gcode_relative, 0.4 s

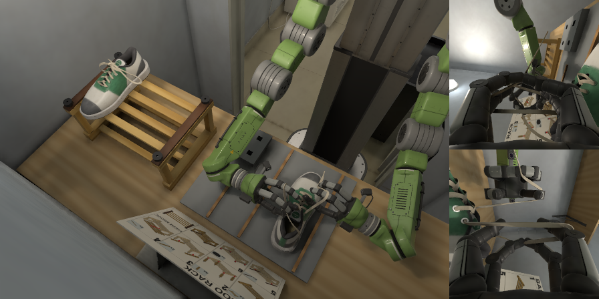R 555 10 183, 3 99 15, -3 -15 99, 51, tips 19 -38 147, 18 29 147, -18 6 142, -18 -5 142. L 477 43 182, -3 -99 13, -4 -13 -99, 0, tips 17 3 130, 18 -6 131, -18 -30 146, -18 38 147. Base. Camera 880 50 1024, -39 -30 -87, -55 84 -4

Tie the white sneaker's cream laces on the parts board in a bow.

T1 G91 G1 X-3.0 Y-0.7 Z-1.0 A2.4 B0.9 C0.4 S52.8
T2 G91 G1 X3.1 Y1.5 Z-0.9 A-2.9 B-1.3 C0.5 S0.0
